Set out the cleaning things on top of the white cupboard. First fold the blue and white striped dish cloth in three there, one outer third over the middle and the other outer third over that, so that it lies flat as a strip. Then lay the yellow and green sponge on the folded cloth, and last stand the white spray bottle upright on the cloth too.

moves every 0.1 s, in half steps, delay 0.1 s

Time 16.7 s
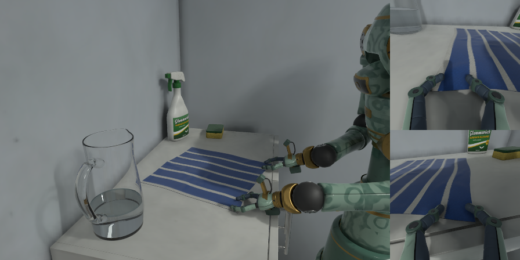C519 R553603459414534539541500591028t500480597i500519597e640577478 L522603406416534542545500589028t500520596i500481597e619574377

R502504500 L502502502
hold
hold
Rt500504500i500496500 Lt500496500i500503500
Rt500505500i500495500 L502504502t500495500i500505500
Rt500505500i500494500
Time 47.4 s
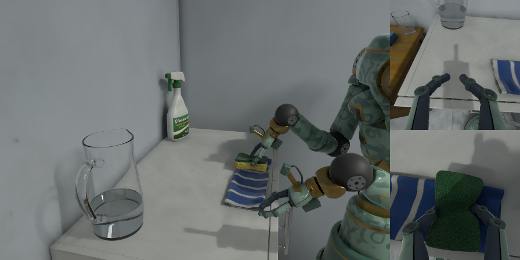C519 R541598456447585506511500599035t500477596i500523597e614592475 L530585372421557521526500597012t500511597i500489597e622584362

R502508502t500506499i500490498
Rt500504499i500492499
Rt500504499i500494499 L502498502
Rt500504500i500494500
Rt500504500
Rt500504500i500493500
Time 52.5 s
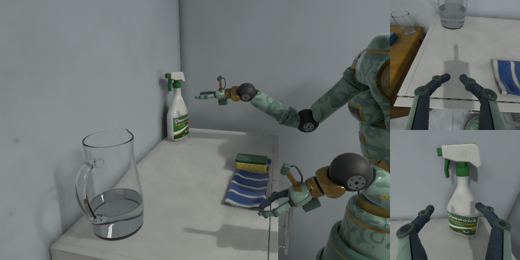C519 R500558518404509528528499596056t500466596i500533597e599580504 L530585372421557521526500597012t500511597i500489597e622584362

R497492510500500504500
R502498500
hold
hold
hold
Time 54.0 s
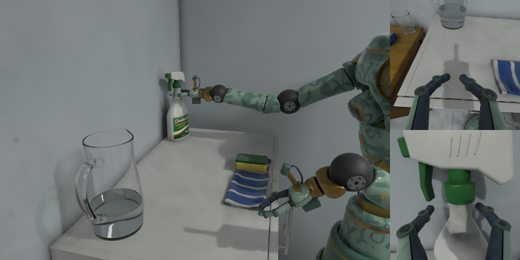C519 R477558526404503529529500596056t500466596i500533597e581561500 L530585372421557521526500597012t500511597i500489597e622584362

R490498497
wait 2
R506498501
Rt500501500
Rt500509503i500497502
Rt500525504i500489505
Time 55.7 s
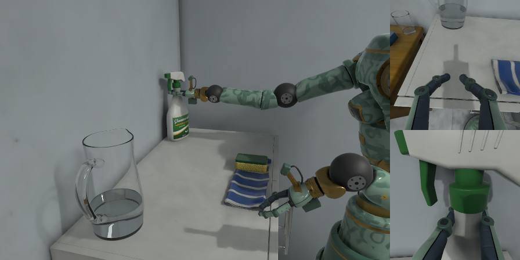C519 R474558525404503529529500596023t500502600i500536602e577555498 L530585372421557521526500597012t500511597i500489597e622584362

R508462497500496500500t500536472i500454494
R513440487500494500500i500452491
R517434474500492500500t500537471i500449490e511502531
R525446451500488500500
R532466430500484500500i500449489
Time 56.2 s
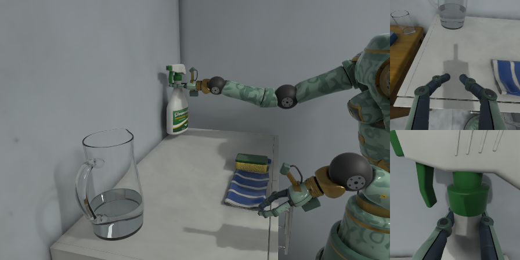C519 R475549523403503525525500597020t500501601i500533603e579557503 L530585372421557521526500597012t500511597i500489597e623584362

R537482417500484500500t500539469
R537488413500486500500i500450489
R537492413502486500500
R539494415502486500500t500540468i500450488
R539494415500486500500e514524482
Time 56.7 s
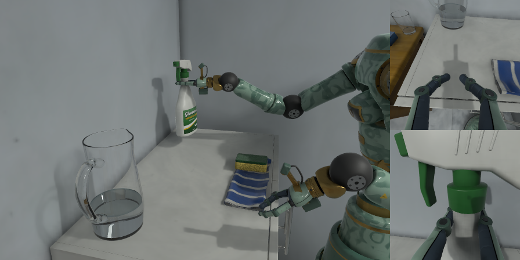C519 R484545502401503512512500599020t500500601i500531603e585568501 L530585372421557521526500597012t500511597i500489597e623584362

R537494415500486500500t500541466
R537496415500486500500
R537496415500484498500t500541465
R537494417500484498500
R537494415502486500500e505514473
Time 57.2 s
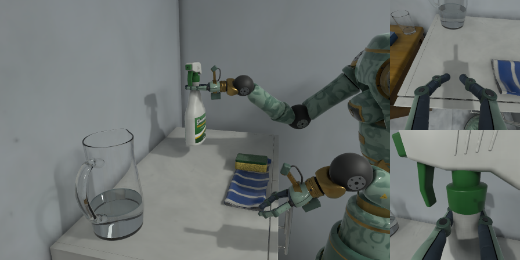C519 R493545479400504499499501600019t500500601i500530603e589574495 L530585372421557521526500597012t500511597i500489597e623584362

R539496415502486500500t500541464e505512471
R539496417500486500500e505510469
R537494417500486500500 L502498502500502500500
R537494417500486500500
R539496417500486500500t500540464i500450487
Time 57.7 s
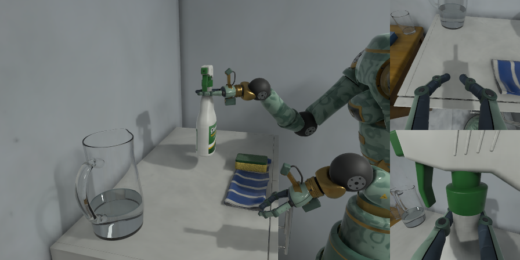C519 R503544456401503486486500599018t500501601i500530603e591579486 L530585372421557522526500596012t500511597i500489597e622584362

R539496419500486500500
R542496427502488500500e507504469
R544498439502490498500e509506473
R543500451t500540464e513508472
R542498461500498500500e515510472
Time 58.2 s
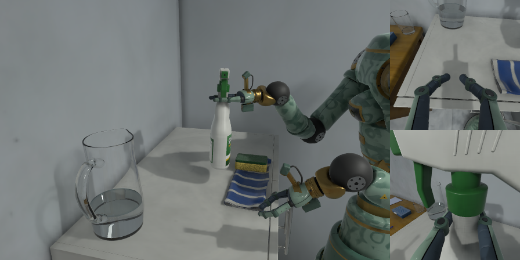C519 R513545436403504475475500597016t500501600i500528603e594581477 L530585372421557522527500596012t500511597i500489597e622584362

R542500465t500540465i500452488e519510476
R545502469e519510476
R545502469t500540466i500453488e520510478
R541506471e515508488
R534518476t500540467e511506505
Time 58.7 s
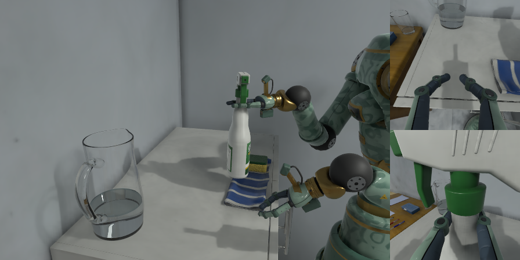C519 R524546426403503475475500597018t500500601i500529603e600585470 L530585372421557522527500596012t500511597i500489597e622584362

R524526483e513508509
R515528492i500452487e514510502
R508524497e510508501
R504512500t500540468i500452487
R502500500
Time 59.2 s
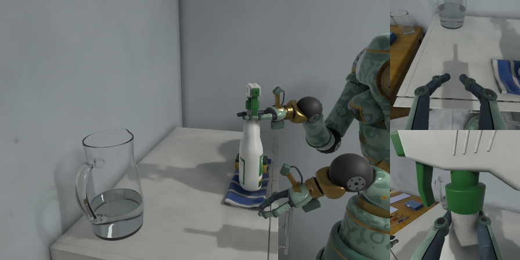C519 R529553421403504475475500597016t500500601i500527603e604587471 L530585372421557522527500596012t500511597i500489597e622584362

hold
hold
hold
hold
hold
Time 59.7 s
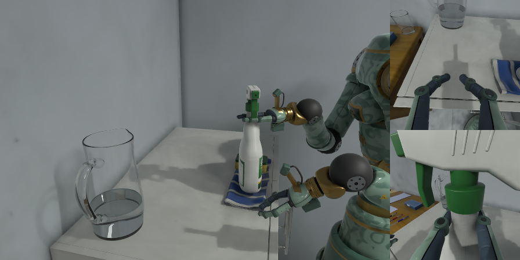C519 R529553421403503475475500597017t500499601i500527603e605588471 L530585372421557522527500596012t500511597i500489597e622584362

hold
hold
hold
hold
Rt500540468
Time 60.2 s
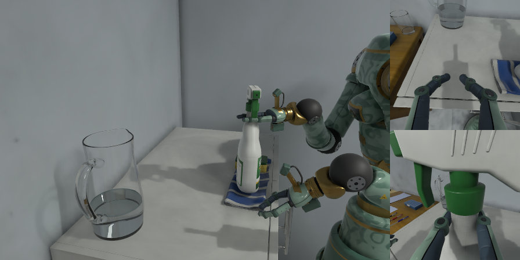C519 R529553421403503474474500597017t500499601i500527603e605588471 L530585372421557522527500596012t500511597i500489597e622584362

hold
hold
hold
Rt500540469
hold
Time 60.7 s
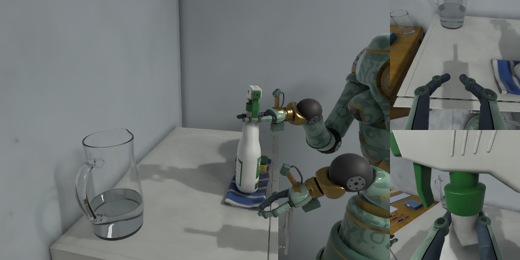C519 R529553421403503475474500597016t500500601i500527603e605588471 L530585372421557522527500596012t500511597i500489597e622584362

Rt500540469
Rt500542469
Rt500542469
Rt500542468
hold
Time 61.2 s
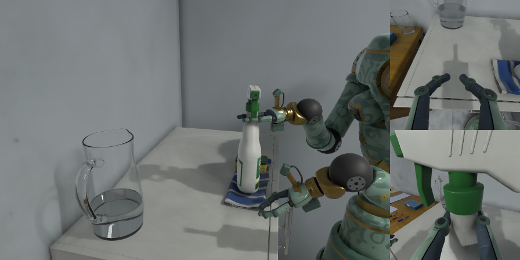C519 R529553421403503475475500597018t500497602i500525604e605588471 L530585372421557522527500596012t500511597i500489597e622584362

Rt500542468
R504500502t500542467
R502504502t500542467
R502506502
R502506502
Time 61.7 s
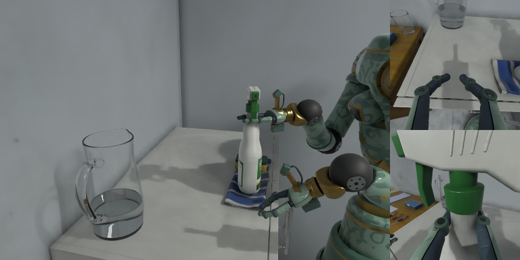C519 R529554421403503474474500597017t500498602i500526604e605588471 L530585372421557522527500596012t500511597i500489597e622584362

R504506502t500542466
R504506502
R502508502t500542466
R502508502t500542466
R502506502
